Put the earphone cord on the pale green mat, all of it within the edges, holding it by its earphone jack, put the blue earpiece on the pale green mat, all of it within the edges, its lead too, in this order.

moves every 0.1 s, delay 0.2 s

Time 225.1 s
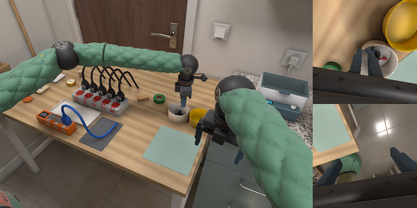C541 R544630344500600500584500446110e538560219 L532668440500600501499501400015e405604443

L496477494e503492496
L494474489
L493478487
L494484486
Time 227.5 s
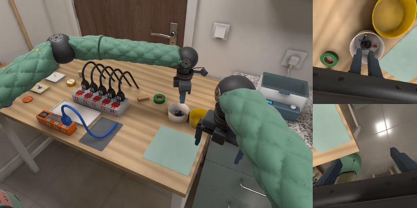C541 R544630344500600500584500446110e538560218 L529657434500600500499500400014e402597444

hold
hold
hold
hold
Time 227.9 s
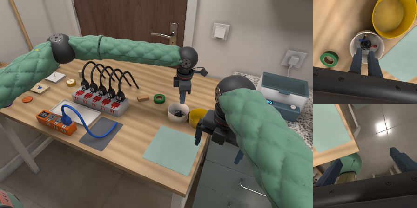C541 R544630344500600500584500446110e538560218 L529657434500600500499500400014e402597444

hold
hold
hold
hold
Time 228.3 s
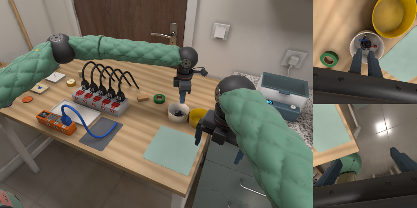C541 R544630344500600500584500446110e538560218 L529657434500600500499500400014e402597444

L501508498500501500500
L504519496500502500500
L505526495500503500500e514519494
L505527495500503499500e514517494
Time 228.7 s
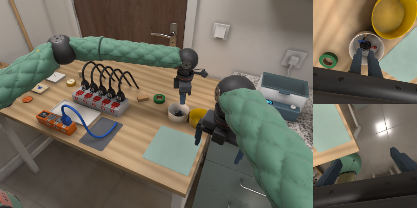C541 R544630344500600500584500446110e538560218 L530661433500600500498500400014e404600444

L505524495500503499500
L504520496500503500500
L502517498
L501513500
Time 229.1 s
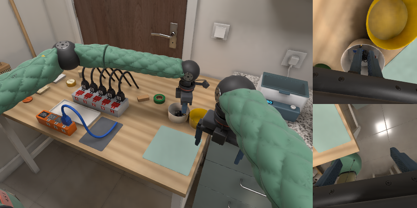C541 R544630344500600500584500446110e538560218 L533673431500600500493500400014e407606442

L499508501
L498504502
L496501504
L495500506
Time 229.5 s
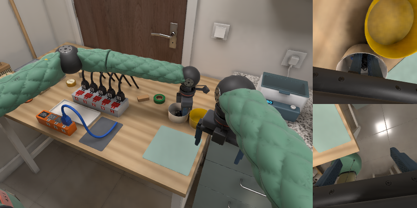C541 R544630344500600500584500446110e538560218 L533677431500600500493500400014e407609443

L495498506
L496499505
L497501503
L498503501
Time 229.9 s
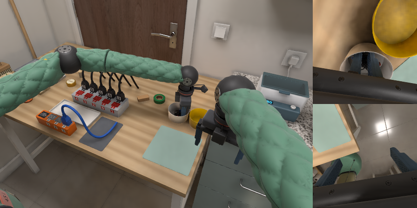C541 R544630344500600500584500446110e538560218 L532678434500600500492500400014e406609444

L498504500
hold
hold
hold
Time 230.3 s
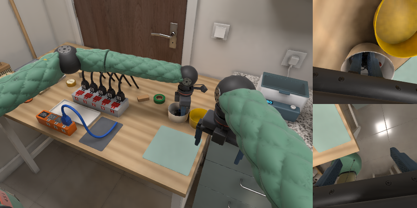C541 R544630344500600500584500446110e538560218 L532678434500600500492500400014e406609444

hold
hold
hold
hold
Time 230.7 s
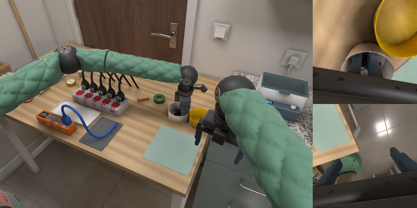C541 R544630344500600500584500446110e538560218 L532678434500600500492500400014e406609444

L498499500e506502496
L498496500500501500500
L499495501500505500500
L499497501500510499500
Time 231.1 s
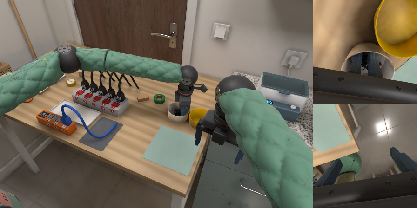C541 R544630344500600500584500446110e538560218 L532678434500600500492500400014e406608444

L498501500500508499500
L498504500
hold
hold
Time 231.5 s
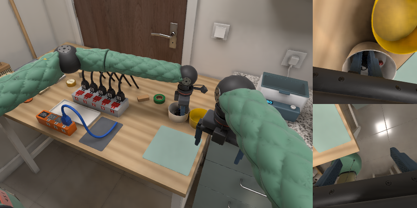C541 R544630344500600500584500446110e538560218 L532678435500600500482500402014e405609444

hold
hold
L499501499
L499503500500500500486
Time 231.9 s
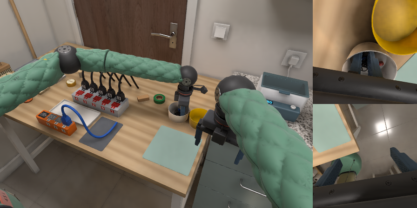C541 R544630344500600500584500446110e538560218 L532678435500600500482500402014e405609444

hold
hold
hold
hold
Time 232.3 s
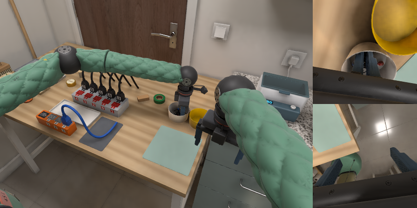C541 R544630344500600500584500446110e538560218 L532679435500600500482500402005e406610444

hold
hold
hold
L498490499
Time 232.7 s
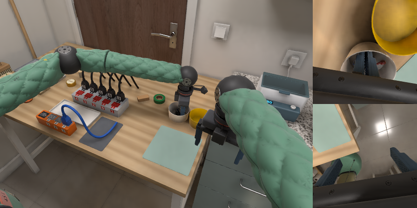C541 R544630344500600500584500446110e538560218 L532679435500600500482500402005e406610444

L498478499e506491495
L498465499
L498455497
L498449495e506480492
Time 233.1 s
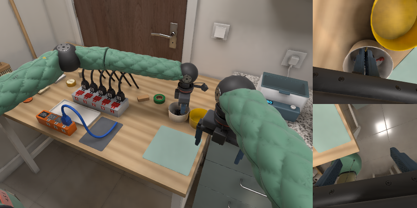C541 R544630344500600500584500446110e538560218 L532671435500600500482500402005e405605444

L498447493e508477490
L498445493e508477489
L497445494e508479489
L498444496e508480488
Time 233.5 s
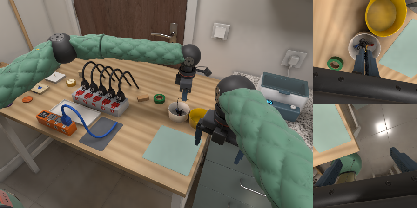C541 R544630344500600500584500446110e538560218 L531648432500600500482500402005e404593441

L498444497500500499500e507479488
L498445497501500498500e506479488
L498445498501500498500e506478486
L499444499501500498500
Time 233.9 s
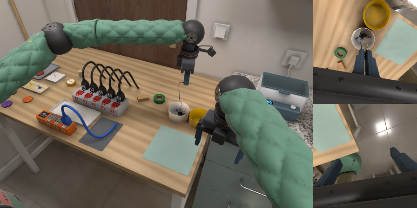C541 R544630344500600500584500446110e538560218 L531624431502600501482501402005e403581438

L499446500501500498500
L499446500501500497500e509481484
L498445500e509479481
L497444499502500498500e512480479
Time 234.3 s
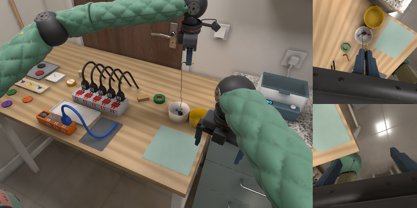C541 R544630344500600500584500446110e538560218 L531601431505600502482503402005e404571433

L498445499502500498500e513481477
L499445499501500498500e515481474
L498444500501500498500
L498446499501499498500
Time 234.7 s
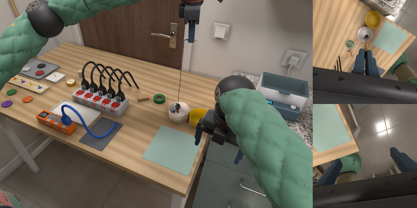C541 R544630344500600500584500446110e538560218 L531577431508600504482505402005e405559425

L497448497502500497500
L496455492e515484471
L495462487501500498500
L495472481
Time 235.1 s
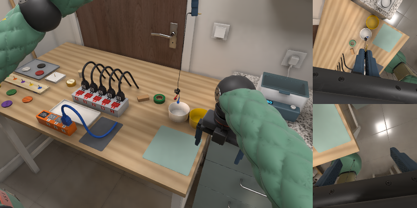C541 R544630344500600500584500446110e538560218 L531555429511599505482507402005e408550415

L494483477500500501500
L492491473499500503500
L492496469498500503500
L490500464498500503500e505499493
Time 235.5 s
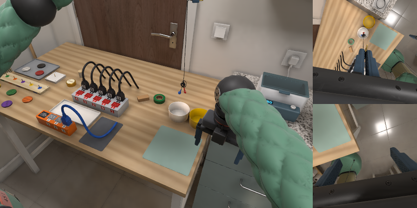C541 R544630344500600500584500446110e538560219 L529547420510599505482507402005e408546411

L489504461498500503500e503497495
L489505459498500503500e501494493
L490506459498500504500e503493490
L490507459498500504500e505497491
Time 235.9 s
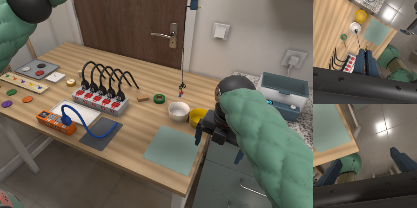C541 R544630344500600500584500446110e538560218 L525548404506600503482504402005e405542410

L491507462498500503500e507502494
L493506470498500502500e508504495
L494503479
L495500489499500501500
